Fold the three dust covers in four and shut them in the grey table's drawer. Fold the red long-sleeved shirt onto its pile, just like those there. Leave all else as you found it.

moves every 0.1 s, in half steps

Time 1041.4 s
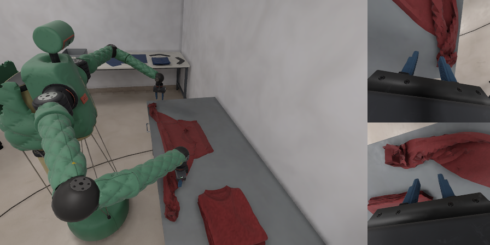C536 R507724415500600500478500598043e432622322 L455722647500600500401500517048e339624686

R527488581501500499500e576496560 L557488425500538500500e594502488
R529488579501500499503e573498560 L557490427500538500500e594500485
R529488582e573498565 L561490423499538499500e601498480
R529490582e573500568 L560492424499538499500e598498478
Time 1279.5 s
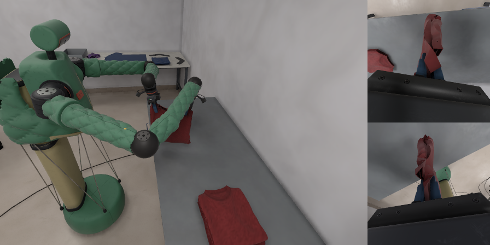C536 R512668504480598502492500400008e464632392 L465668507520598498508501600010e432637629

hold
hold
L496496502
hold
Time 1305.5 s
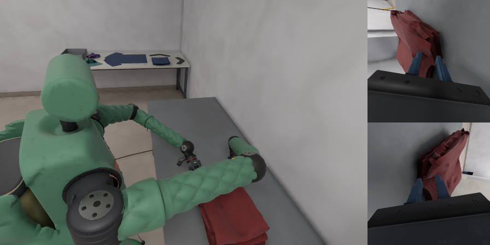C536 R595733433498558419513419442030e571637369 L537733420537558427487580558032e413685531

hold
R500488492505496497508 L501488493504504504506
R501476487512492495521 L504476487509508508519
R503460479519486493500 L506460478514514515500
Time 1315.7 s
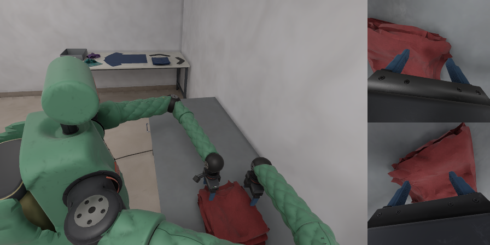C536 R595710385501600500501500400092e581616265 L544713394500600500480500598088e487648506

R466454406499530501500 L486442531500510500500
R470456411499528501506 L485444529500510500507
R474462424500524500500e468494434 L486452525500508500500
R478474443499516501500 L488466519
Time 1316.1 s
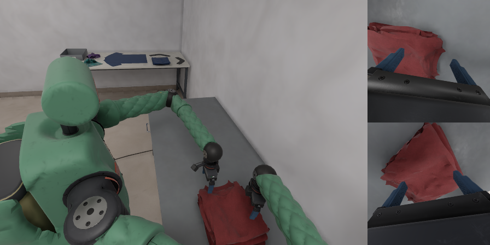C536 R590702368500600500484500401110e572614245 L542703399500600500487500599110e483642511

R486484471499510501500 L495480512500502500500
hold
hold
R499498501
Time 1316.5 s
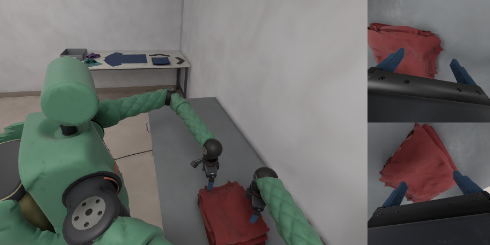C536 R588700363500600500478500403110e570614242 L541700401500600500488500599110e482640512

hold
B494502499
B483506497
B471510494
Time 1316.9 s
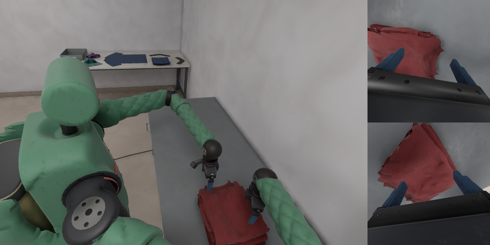C536 R586701362499600500477500403110e567614240 L540701400500600500488500599110e479640511

B461514492
B450517491
B442519491
B438521489
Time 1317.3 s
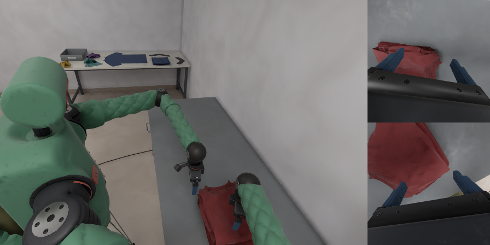C536 R565700354500600500475500403110e544614233 L519700394500600500491500600110e464640507

B435523487
B435524486
B439523487
B445521488
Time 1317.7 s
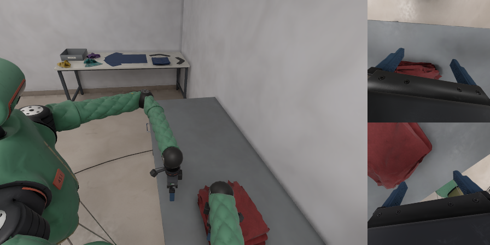C536 R538700343500600500472500404110e513614224 L494700385500600500494500600110e443640499

B451518490
B461514492
B473509494
B486505497
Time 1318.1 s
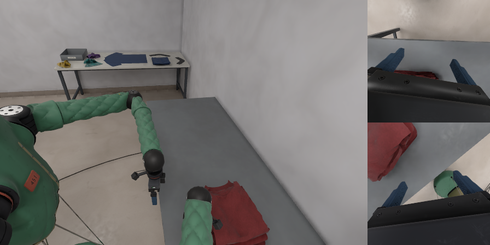C536 R521700337500600500469500405110e493614219 L477700380501600500497500600110e429641495

hold
hold
hold
hold
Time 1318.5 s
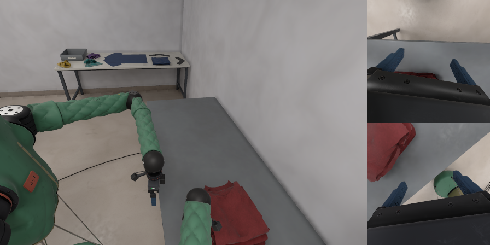C536 R521701337499600500469500405110e492614218 L478701380500600500497500600110e428641495

hold
hold
hold
hold
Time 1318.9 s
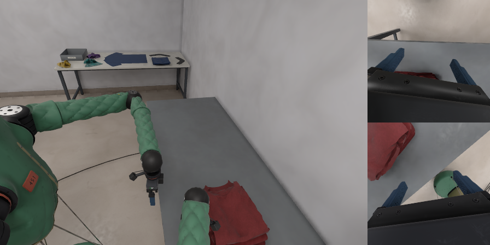C536 R520700337500600500469500405110e491614218 L477700379500600500497500600110e428640495

R499498501
hold
hold
hold
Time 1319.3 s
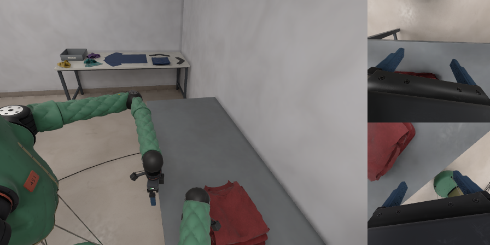C536 R520700337499600500469500405110e491614218 L477700380500600500497500600110e428640495

hold
hold
hold
hold
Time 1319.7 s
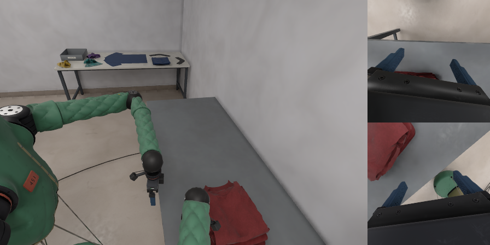C536 R520700337500600500469500405110e491614218 L477700379500600500497500600110e428640495

hold
hold
hold
hold
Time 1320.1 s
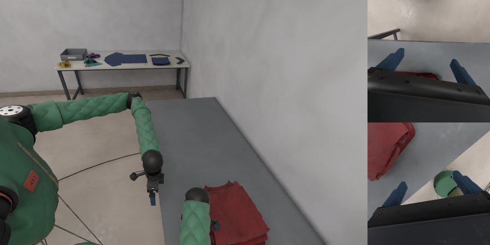C536 R520700337500600500469500405110e491614218 L477700379500600500497500600110e428640495

done
